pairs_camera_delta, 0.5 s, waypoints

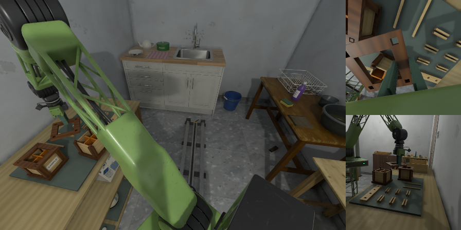R -629 45 855, -1 76 65, -45 -58 68, 27. Base. Camera 767, 0 -76 -64

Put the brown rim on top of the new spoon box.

position x=+106 y=+8 z=-4 rotation rx=-0.3 ry=+25.7 rz=+21.1 grip=-27 | base forward=+0 left=+0 turn_left=+0.0
